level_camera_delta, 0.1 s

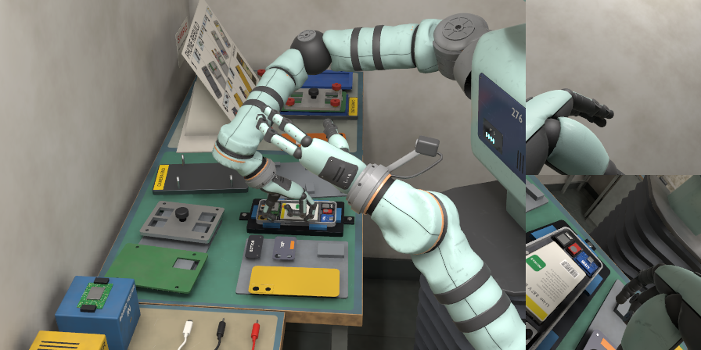R 21 822 1136, 0 100 0, 99 0 -10, 36, tips 13 6 95, 12 73 96, 5 36 63. L 28 420 799, -37 -17 91, 83 39 41, 81, tips 13 10 103, 18 -89 104, 3 -89 105. Base. Camera 872, -2 53 85, 100 4 0

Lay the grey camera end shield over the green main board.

R491506470500500500497t500500499i500500499m500501500 L500500500 B500500500
